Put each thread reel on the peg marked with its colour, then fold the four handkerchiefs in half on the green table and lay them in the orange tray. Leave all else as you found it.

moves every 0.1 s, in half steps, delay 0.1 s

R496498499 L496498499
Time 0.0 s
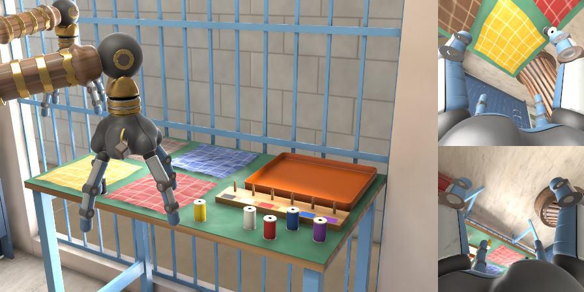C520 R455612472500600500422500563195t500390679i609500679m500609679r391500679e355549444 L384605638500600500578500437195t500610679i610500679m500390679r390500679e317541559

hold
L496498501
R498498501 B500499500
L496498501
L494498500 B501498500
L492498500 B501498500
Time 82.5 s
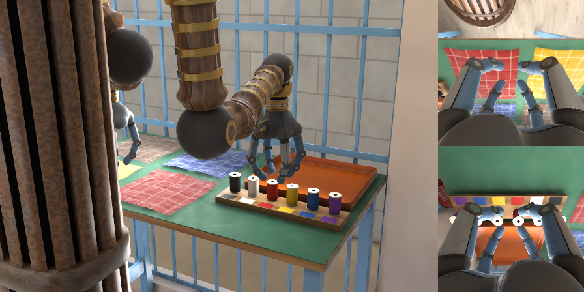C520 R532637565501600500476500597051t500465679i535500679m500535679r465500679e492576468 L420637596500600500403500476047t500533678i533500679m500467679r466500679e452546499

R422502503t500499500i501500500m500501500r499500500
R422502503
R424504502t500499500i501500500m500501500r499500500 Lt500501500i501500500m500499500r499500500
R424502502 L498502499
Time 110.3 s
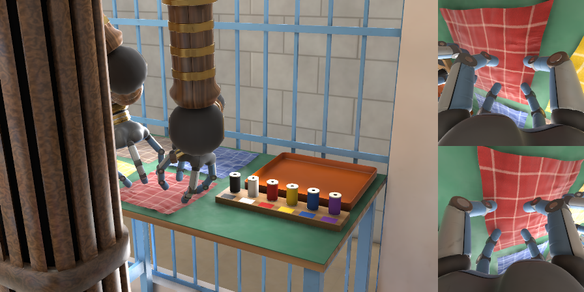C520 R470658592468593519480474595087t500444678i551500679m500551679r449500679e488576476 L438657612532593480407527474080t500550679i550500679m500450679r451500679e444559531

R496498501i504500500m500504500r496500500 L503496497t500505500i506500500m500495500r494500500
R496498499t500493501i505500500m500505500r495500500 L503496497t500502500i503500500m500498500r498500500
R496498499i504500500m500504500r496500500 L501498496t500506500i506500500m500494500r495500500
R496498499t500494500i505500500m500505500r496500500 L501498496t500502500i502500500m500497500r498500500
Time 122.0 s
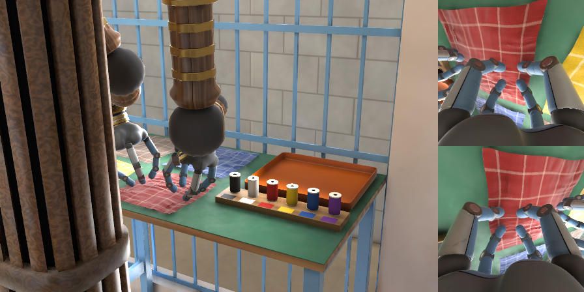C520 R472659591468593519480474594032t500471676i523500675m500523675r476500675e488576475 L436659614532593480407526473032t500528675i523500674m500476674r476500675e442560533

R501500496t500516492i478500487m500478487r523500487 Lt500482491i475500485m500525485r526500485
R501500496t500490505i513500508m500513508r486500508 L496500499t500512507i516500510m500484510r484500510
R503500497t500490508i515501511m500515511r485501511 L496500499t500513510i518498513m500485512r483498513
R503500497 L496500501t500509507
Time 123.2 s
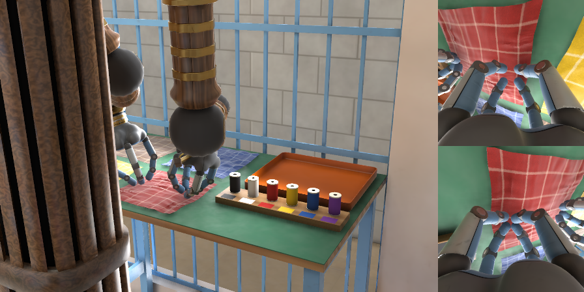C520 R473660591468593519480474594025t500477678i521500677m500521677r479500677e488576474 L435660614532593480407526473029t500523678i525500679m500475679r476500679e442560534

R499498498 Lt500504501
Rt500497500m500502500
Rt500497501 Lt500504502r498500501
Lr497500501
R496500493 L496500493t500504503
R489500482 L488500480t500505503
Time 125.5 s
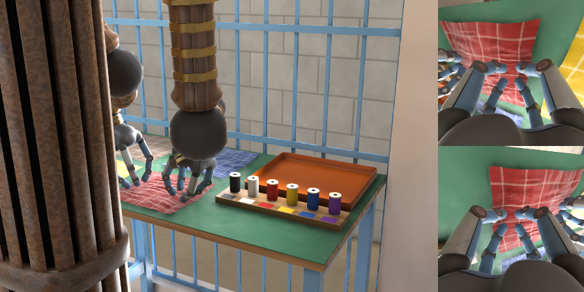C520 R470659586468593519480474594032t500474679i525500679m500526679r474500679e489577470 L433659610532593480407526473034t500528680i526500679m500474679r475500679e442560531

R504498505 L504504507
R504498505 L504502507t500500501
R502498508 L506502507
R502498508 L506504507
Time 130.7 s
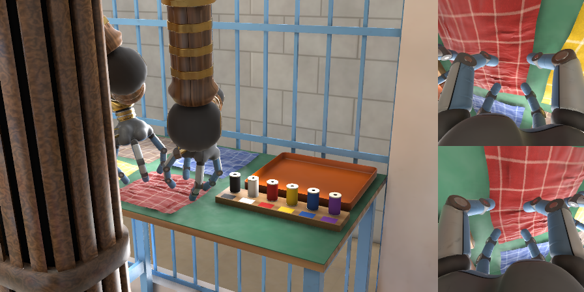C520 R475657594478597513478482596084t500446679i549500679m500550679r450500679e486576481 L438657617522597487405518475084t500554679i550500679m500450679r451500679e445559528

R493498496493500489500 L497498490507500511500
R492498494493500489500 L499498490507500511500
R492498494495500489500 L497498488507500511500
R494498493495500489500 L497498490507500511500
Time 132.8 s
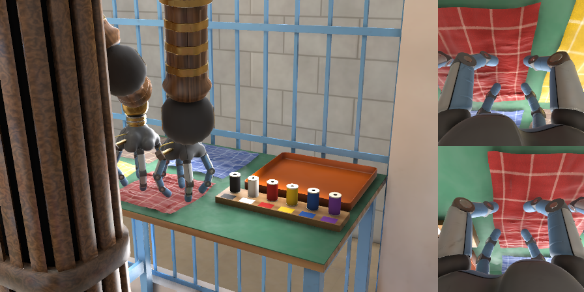C520 R472660591500600500476500597080t500450679i550500679m500550679r450500679e482575488 L436660612500600500403500476080t500550679i550500679m500450679r451500679e446556514

R500506500 L498508499
hold
Rr500501500
Rt500502500i497500500m500498500r503501500 Lt500498500i498500500m500502500r503500500
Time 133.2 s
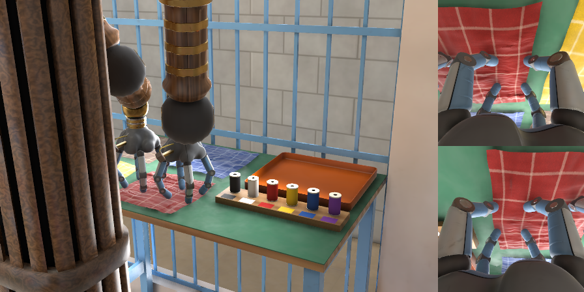C520 R472661591500600500476500597078t500451679i549500679m500549679r451500679e482575489 L436661612500600500403500476078t500549679i550500678m500451679r451500679e446556514

Rt500504500i495500500m500495500r505501500 Lt500495500i496500500m500504500r505500500
Rt500504500
Rt500504500i495500500m500495500r505500500 L499504498t500495500m500504500r506500500
Rt500504500i495500500m500495500r506500500 Lt500495500i495500500m500504500r505500500
Rt500504500i495500500m500495500 L498504501i500500501m500504500r506500500
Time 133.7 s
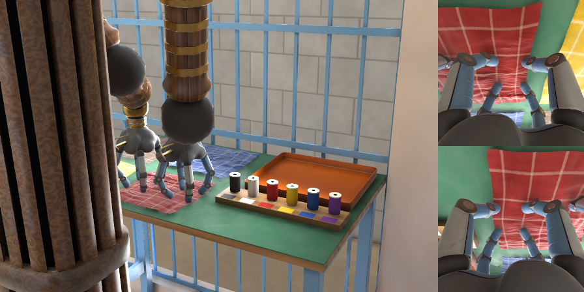C520 R472661591500600500476500597068t500456679i544500679m500543679r453500679e482575489 L436661612500600500403500476068t500543679i549500679m500455679r454500679e446556514

Rt500504500i495500500m500495500r506500499 Lt500495500m500504500
Rt500504500i495500500m500495500r507500499 Lt500496500m500504500r506500499
Rt500504500i495500500m500495500 Lt500495500m500504500r506500499
Rt500504500i495500500m500495500r505500500 Lt500495500m500504500r506500499
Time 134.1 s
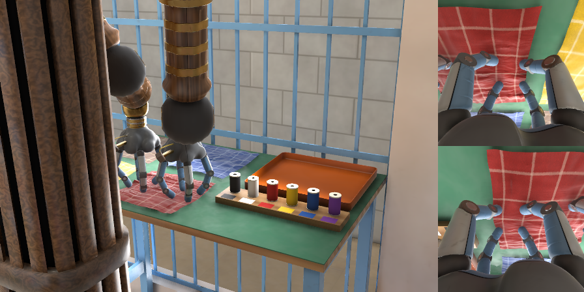C520 R472661591500600500476500597056t500461678i539500679m500537679r459500679e482575489 L436661612500600500403500476058t500537679i550500679m500460679r459500679e446556515

Rt500504500i494500500m500495500r505500500 Lt500495500m500504500r505500500
Rt500504500i494500499m500495500r505500500 Lt500495500m500504500r504500500
Rt500504500i493500499m500495500r505500500 Lt500495500m500504500r504500500
Rt500504500i497500499m500495500r505500500 Lt500495500m500504500r505500500
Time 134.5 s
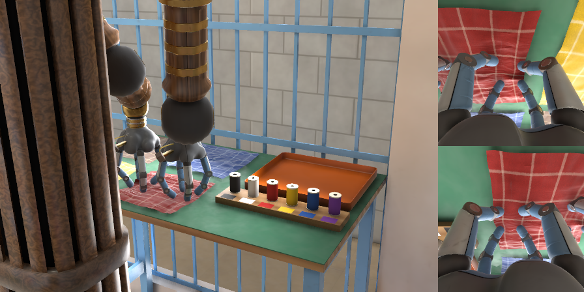C520 R472661591500600500476500597044t500467678i533500679m500531679r464500679e482575489 L436661612500600499403500476048t500532679i550499679m500465679r465500679e446556515

Rt500504500i501500500m500495500r505500500 Lt500494500i500501500m500505500r505500500
Rt500504500m500495500r506500500 Lt500494499m500505500r505500500
Rt500504500m500495500r502500499 Lt500493499m500505500r505500500
Rt500504500m500495500r501500499 Lt500493499m500505500r505500500
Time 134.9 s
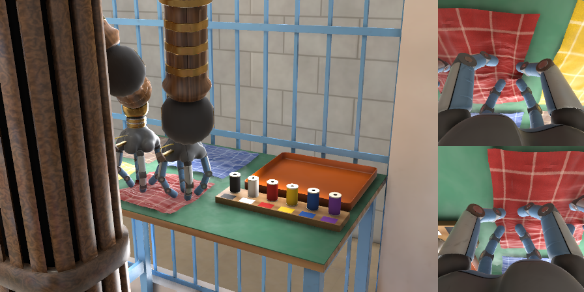C520 R472661591500600500476500597033t500472678i534500679m500525679r466500679e482575489 L436661613500600500403500476036t500525679i550501679m500469679r471500679e446556515

Rt500504500m500495500 Lt500495500m500505500r505500500
Rt500504500m500495500 Lt500495500m500505500r505500500
Rt500504500m500494499 Lt500495500m500500499r505500500
Rt500504500m501493499 Lt500494500m500499500r506500500
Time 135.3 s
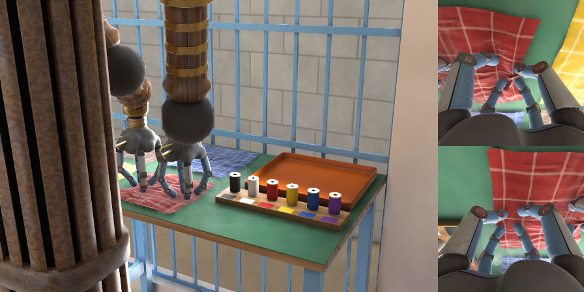C520 R472661591500600500476500597025t500477679i534500679m500521679r466500679e482575489 L437661613501600500403501476029t500520679i550501679m500471679r476500679e446556515

Rt500504500m500494499 Lt500494500r506500500
Rt500504500m500495500 Lt500494499r506500499
Rt500504500m500495500 Lt500494499r506500499
Rt500504500m500495500 Lt500494499r507500499
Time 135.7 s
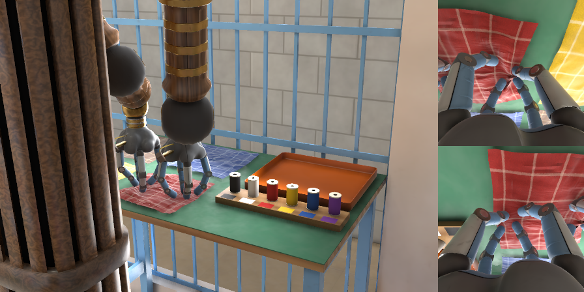C520 R472661591500600500476500597014t500482679i534500679m500515679r465500679e482575489 L436661613500600500403500476023t500514679i550500679m500470679r481500679e446556515

Rt500504500m500494499 Lt500495500
Rt500505500m500496499 Lt500495500r507500499
Rt500505500m500499499 Lt500495500r507500499
Rt500505500 Lt500498499i498500499m500502499r504500498
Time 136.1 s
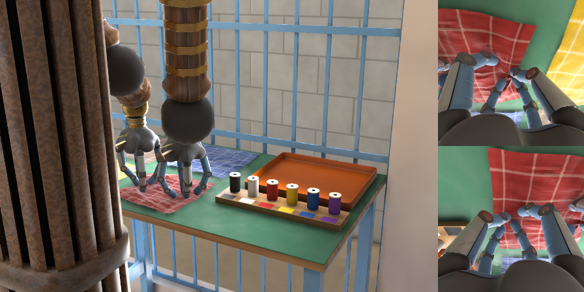C520 R472661591500600500476500597005t500487679i534500679m500512679r466500679e482575489 L436661613500600501403500476020t500510680i550500679m500470679r483499681e446556514

Rt500505500 Lt500489493i484500495m500516493r518501490
Rt500505500 Lt500479486i470500489m500529485r531501480
Rt500504497i493500498m500494497r506499498 Lt500474482i465500485m500533480r539501472
Rt500514491i479500491m500480488r521500491 Li477500489m499524484r537503473
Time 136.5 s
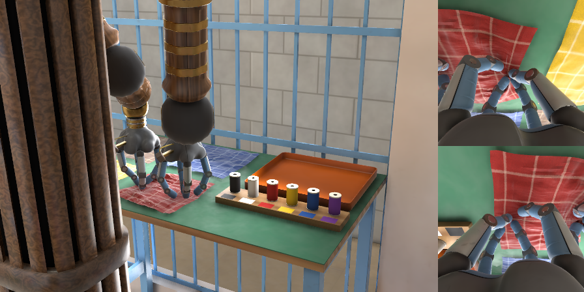C520 R472661591500600500476500597000t500493679i533500679m500511678r467500678e482575489 L436661613500600501403500476000t500505677i523500669m502485673r486494679e446556514

Rt500520485i468500483m500469478r532500483 Li490500495m498522485r537506473
Rt500522485i471500483m500468476r529500483 Lt500477484i499500501m498523485
Ri484500490r516500490
Rt500500502i512500509m500499502r488500509 Li499500500r538506473
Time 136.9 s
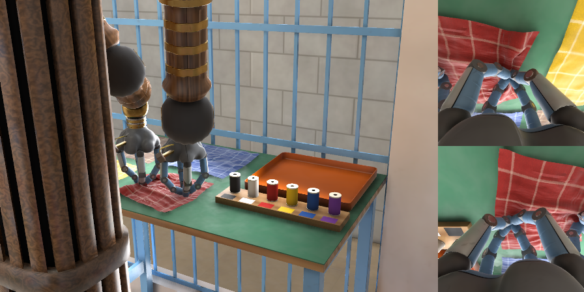C520 R472661591500600500476500597000t500495677i513500670m500508677r487500670e482575489 L436661613500600501403500476000t500504677i516500667m502485674r486494679e446556514

Rt500501502i511500509r489500509 Lt500476484i498500499
Rt500503502i509500508m500497502r491500508 Lm498523484
Rt500505501i501500503m500493501r499500503 Lm498524484r539506472
Ri496500501m500492500r503500501 Lt500476483i497500499
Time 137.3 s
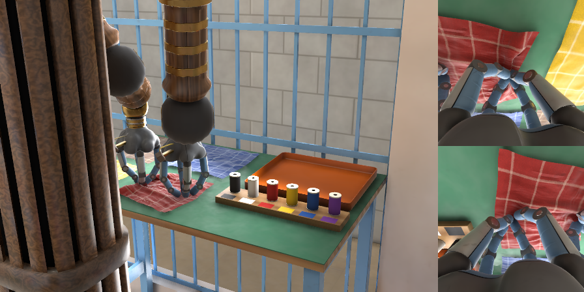C520 R472660591500600500476500597000t500493682i522500679m500508682r478500679e482575489 L436661613500600501403500476000t500504678i516500667m502485674r486493679e446556514

Ri495500500r505500500
Ri494500500r506500500 Lt500475483m498525483r540506472
Ri494500499r506500499
Ri494500499r506500499 Lt500474483i496500498
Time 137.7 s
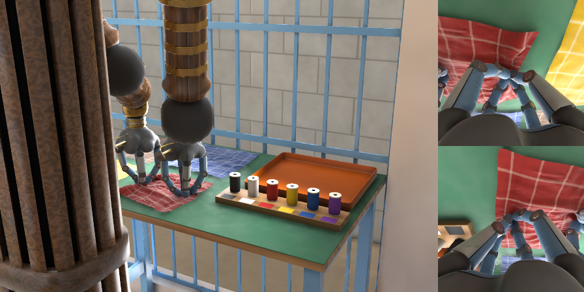C520 R472660592500600500476500597000t500493683i517500679m499507683r483500679e482575489 L436661613500600501403500476000t500504678i515500667m502485675r487493680e446556514

Ri494500499r506500499 Lt500473484m498526482r541507471
Ri494500499 Lt500472484
Ri493500499r507500499 Lt500472484i495501498m497528481r542507470
Ri492500499m501496498r507500499 Lr543508469
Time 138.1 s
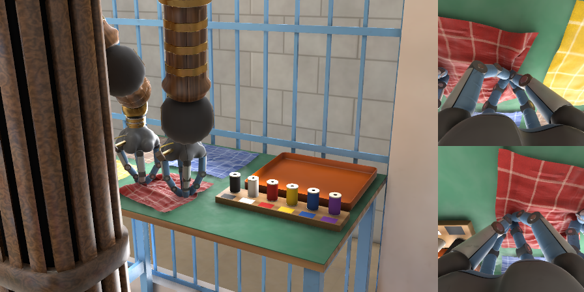C520 R472660592500600500476500597000t500493683i514500681m499507683r485500680e482575489 L436661612500600501403500476000t500501680i515498668m503484676r487491681e446556514

Ri492500498r508500498 Lt500473482i494502497m497529480
Ri489500500r510500499 Li493502496r545509469
Ri488500498r511500499
Rr513501498
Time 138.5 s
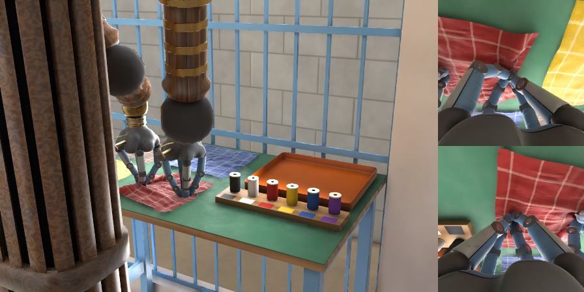C520 R472660592500600500476499597000t500490684i512499684m499508683r487499683e482575489 L436660613500600501403500476000t500502680i515498668m505488674r487492682e446556514

Rt500517492i480501489m501482491r519501488 Lr546508469
Rt500528485i465501478m500467480r532501476
Rt500537477i453501465m500455468r544501464 Lr545509468
Rt500535478r544501466 Lr545509468
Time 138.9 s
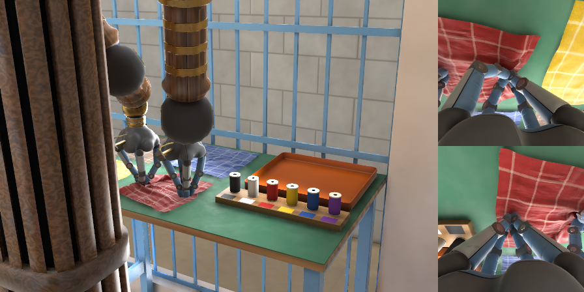C520 R472660592500600500476499597000t500492683i511500684m499507682r488499682e482575489 L436660613500600501403500476000t500501680i515499668m506489674r489490682e446556514

Ri454500466
Rm501456468
hold
Lm493525482
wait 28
R503502495
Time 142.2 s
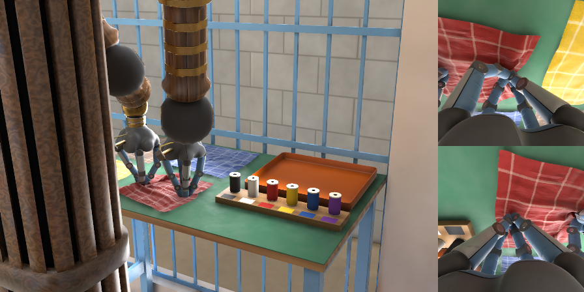C520 R471660592499600500476500597000t500492683i511500684m499506682r488499682e482575489 L436660613500600501403500476000t500501680i515499668m507489674r489490683e446556514

R503496495
R501490498
R498484501t500533479i456500469m501457469r542501468
Rt500519489i472500481m501474483r522501485
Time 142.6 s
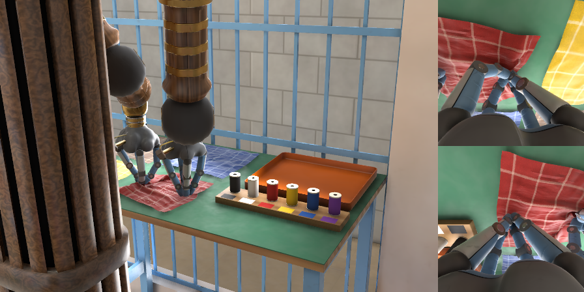C520 R472658591500600500476500597000t500492683i511500684m499506682r488499682e483575488 L436660613500600501403500476000t500501680i515499668m507489674r489490683e446556514

R498496501t500493497i507500493m501507496r490501496
Rt500467498i529500495m501539498r464501499
Rt500461498i535500498m500542497r464501498
Rt500471499i530500500m500534500
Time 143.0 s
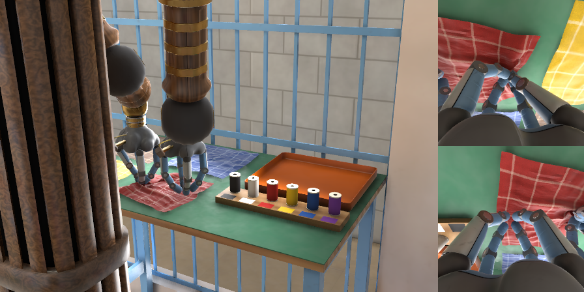C520 R472658591500600500476500597048t500465681i532500679m500533680r462500680e482575488 L436660613500600501403500476000t500501680i515499668m507489674r489490683e446556514

Rt500485498i518500500m500517499
hold
hold
hold
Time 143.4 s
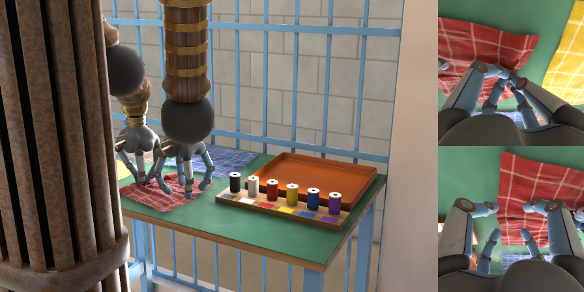C520 R472658591500600500476500597080t500450679i550500679m500550679r450500679e482575488 L436660613500600501403500476000t500501680i515499668m507489674r489490683e446556514

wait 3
R498500501
hold
R498498501
hold
hold
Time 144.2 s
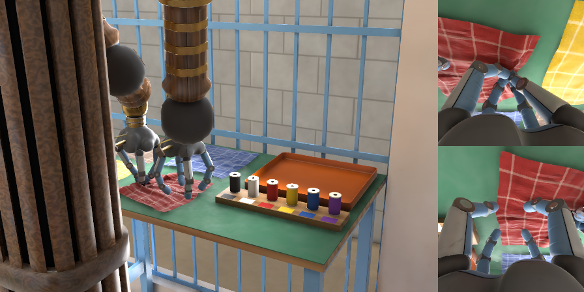C520 R472657592500600500476500597080t500450679i550500679m500550679r450500679e482575489 L436660613500600501403500476000t500501680i515499668m507489674r489490683e446556514

R498500501
hold
hold
R498498501
hold
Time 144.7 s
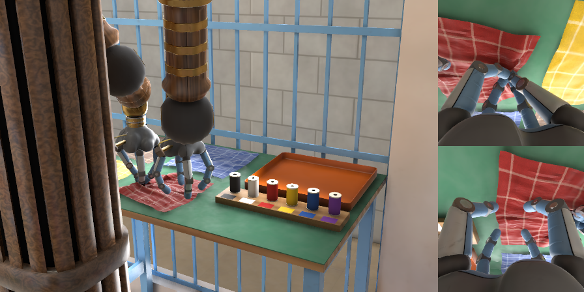C520 R471657592500600500476500597080t500450679i550500679m500550679r450500679e482575489 L436660613500600501403500476000t500501680i515499668m507489674r489490683e446556514

hold
R498500499
hold
R498500501
hold
R498498501
hold
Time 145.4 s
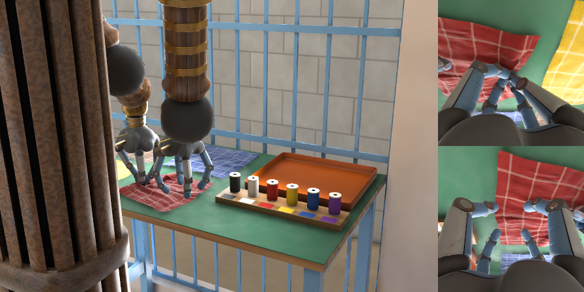C520 R471657592500600500476500597080t500450679i550500679m500550679r450500679e482575489 L436660613500600501403500476000t500501680i515499668m507489674r489490683e446556514

R498500501
R498500501
hold
R498498501
R498500501
R500510500
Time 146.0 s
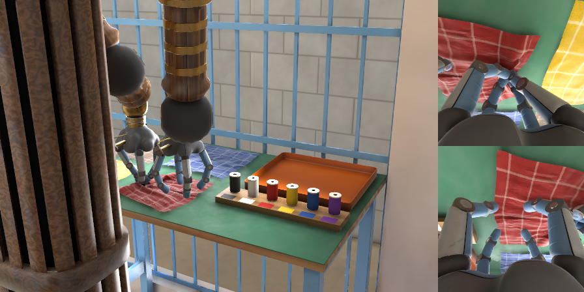C520 R471657593500600500476500597080t500450679i550500679m500550679r450500679e482575490 L436660613500600501403500476000t500501680i515499668m507489674r489490683e446556514

R500518500
R500516500
R498510501
R499508498
